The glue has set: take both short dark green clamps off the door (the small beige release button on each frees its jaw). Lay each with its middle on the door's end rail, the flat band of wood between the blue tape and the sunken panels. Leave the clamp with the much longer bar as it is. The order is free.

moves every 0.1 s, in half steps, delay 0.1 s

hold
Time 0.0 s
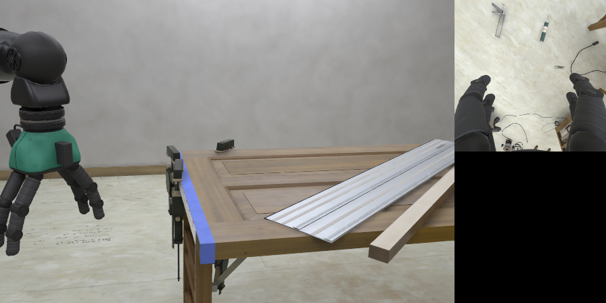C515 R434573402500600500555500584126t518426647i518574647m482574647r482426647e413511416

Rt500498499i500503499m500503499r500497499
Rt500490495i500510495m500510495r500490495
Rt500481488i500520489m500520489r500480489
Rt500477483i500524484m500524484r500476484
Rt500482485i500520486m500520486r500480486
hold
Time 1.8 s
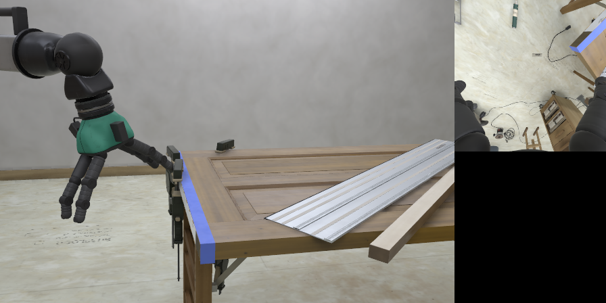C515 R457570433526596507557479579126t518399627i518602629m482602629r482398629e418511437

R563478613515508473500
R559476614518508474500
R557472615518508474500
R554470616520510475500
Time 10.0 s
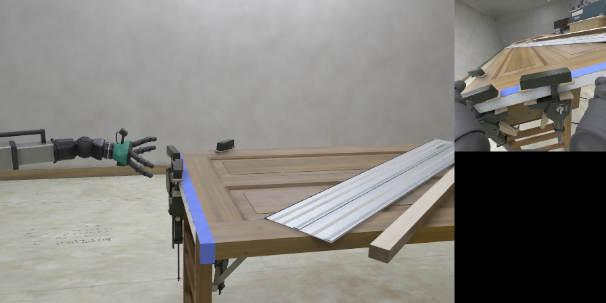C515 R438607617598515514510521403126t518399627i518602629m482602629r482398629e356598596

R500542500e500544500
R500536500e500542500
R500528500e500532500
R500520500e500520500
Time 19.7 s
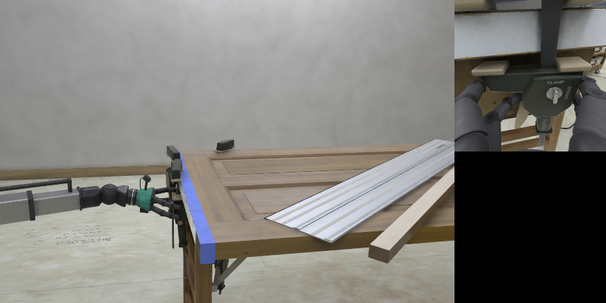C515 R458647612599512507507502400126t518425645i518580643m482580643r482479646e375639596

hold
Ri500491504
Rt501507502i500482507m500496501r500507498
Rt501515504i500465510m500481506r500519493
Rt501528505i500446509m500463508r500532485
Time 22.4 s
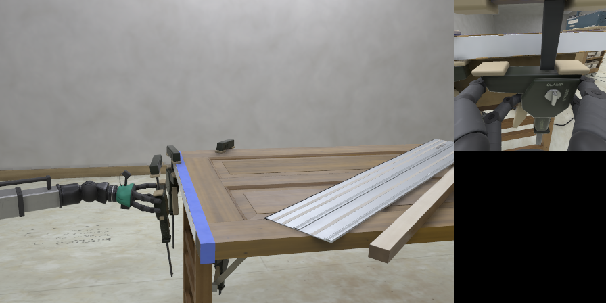C515 R441642611599510507507501400126t518426644i518576644m482573645r482480646e358636594

R498458501e500460500
R499452498t501531506i499441505m499457505r499538481e499458498
R499446498e499456498
R500440500e498456501
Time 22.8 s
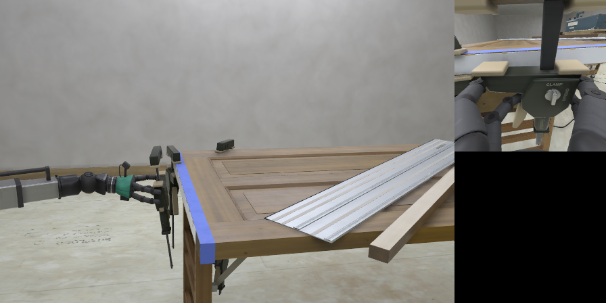C515 R441633611599510507507501400126t518426644i518575644m482572645r482480646e358627594

R498444501e500456500
R498448501e500458500
R500448500i499441505m499458505r499538481e500458500
R500450500i499440505m499458505r499538482e500456500
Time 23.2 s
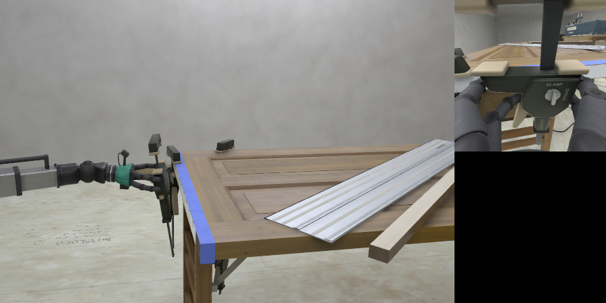C515 R441622611599508507507501400126t518426644i518575644m482572645r482480646e358617594

R500452500e500456500
R498450501i499440505m499458505r499538482e500456500
R500446500i499440505m499458506r499538482e500456500
R499450498i499440505m499458505r499538482e499456498
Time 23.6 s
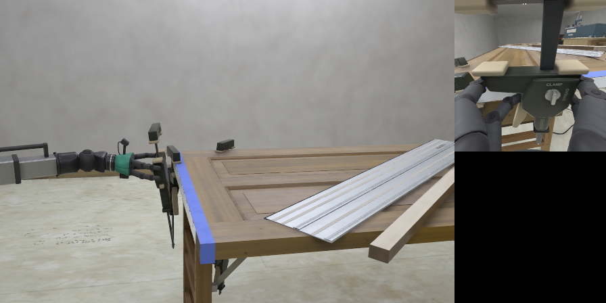C515 R441612611599508507507501400126t518426644i518575645m482572645r482480646e358607594

R499452498i499440505m499458505r499537482e499456498
R498450501i499440505m499458505r499538482e500456500
R498448501i499440505m499458505r499538482e500456500
R500448500i499440505m499458505r499538482e500456500
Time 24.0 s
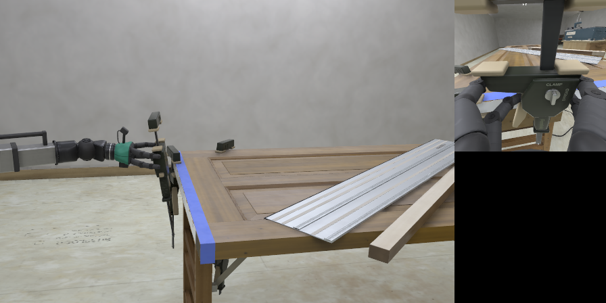C515 R441602611599508507507501400126t518426644i518575645m482572645r482480647e358597594

R500448500i499440505m499458505r499537482e500456500
R500450500i498440505m499458505r499537482e500456500
R497450499i498440505m499458505r499537482e499456498
R497450499i498440505m499458505r499537482e499456498
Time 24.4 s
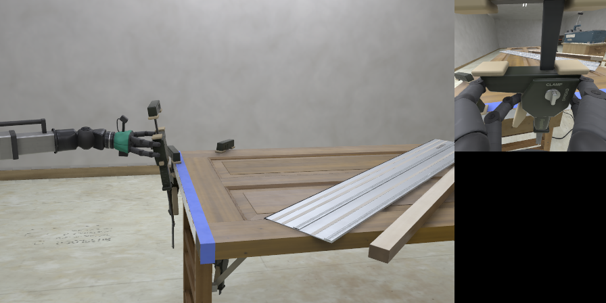C515 R441592611599508507507501400126t518425644i518575645m482572645r482480647e358587594

R500448500i498439505m499458505r499537482e500456500
R500450500i498439505m499458505r499537482e500456500
R500450500i498439504m499458505r499538482e500456500
R498450501i498439504m499458505r499538482e500456500
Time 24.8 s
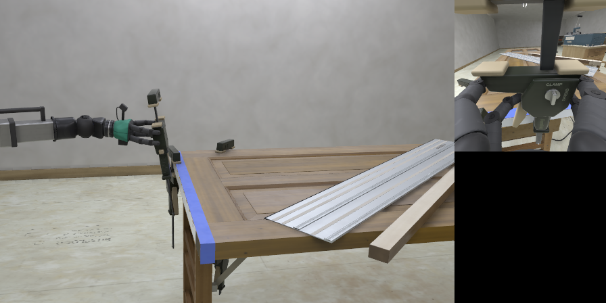C515 R441582611599508507507501400126t518425644i518575645m482572645r482480647e358577594

R498450501i498439504m499458505r499538482e500456500
R499448498i498439504m498458505r499538482e499456498
R499448498i498439504m498458505r499538482e499456498
R500448500i498439504m498458505r499538482e500456500
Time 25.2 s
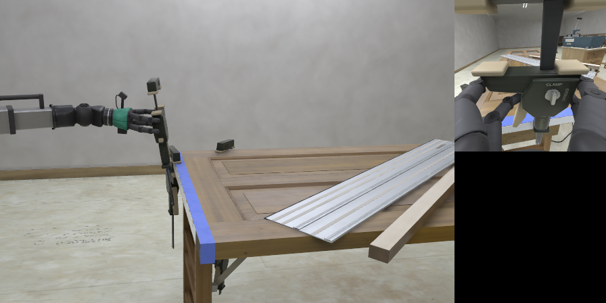C515 R441572611599508507507501400126t518425644i518575645m482572645r482480647e358567594

R498450501i498439504m498458505r499538482e500456500
R498450501i498439504m498458505r499538482e500456500
R498450501i498439504m498458505r499538482e500456500
R500448500i498439504m498459505r499538482e500456500
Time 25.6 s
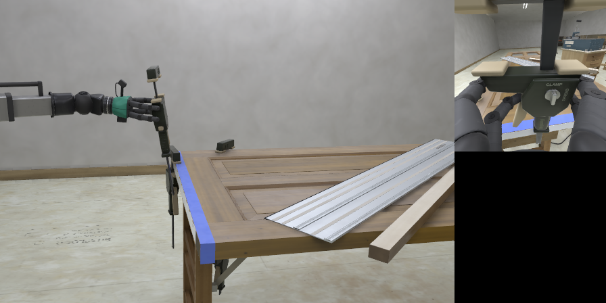C515 R441562611599508507507501400126t518425644i518575645m482572645r482480647e358557594

R499450498i498438504m498459505r499538482e500456500
R499454498i498438504m498459505r499538482e499456498
R500458500i498438504m498459505r499538482e500456500
R498462501i498438504m498459505r499538482e500458500
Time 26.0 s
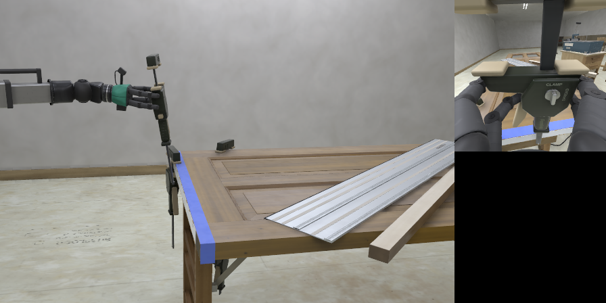C515 R441552611599508507507501400126t518425644i518575645m482572645r482480647e358547594

R498470501i498438504m498459505r499538482e500468500
R497478499i498438504m498459505r499538482e500484500
R500488500i498438504m498459505r499538482e500490500
R500492500i498438504m498459505r499538482
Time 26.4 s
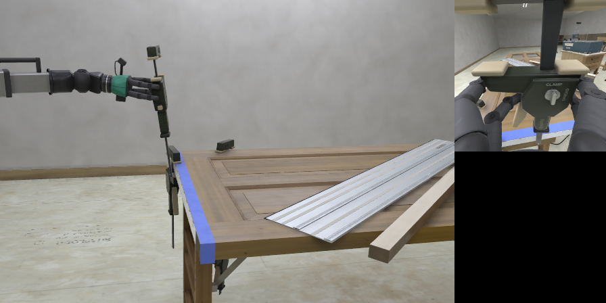C515 R441546611599510507507501400126t518425644i518575645m482572645r482480647e358540594

Ri498438504m498459505r499538482
Ri498438504m498459505r499538482
Ri498438504m498459505r499538482
Ri498438504m498459505r499538482
Ri498438504m498459505r499538482
R498496501497498499500i498438504m498459505r499538482
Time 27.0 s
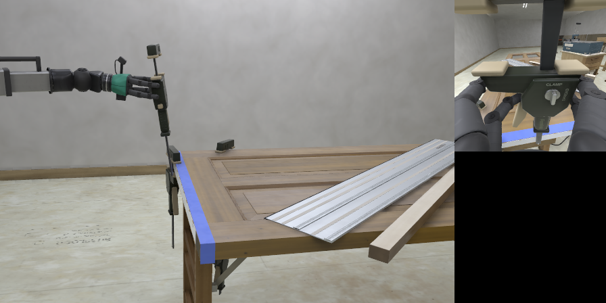C515 R441545611599510507507501400126t518425644i518575645m482572645r482480647e358539594

R500492504497496497500i498437504m498459505r499538482
R501484508491492493500i498437504m498459505r499538482
R502476512485486489500i498437504m498459505r499538482
R504472516482482486500i498437504m498459505r499538482
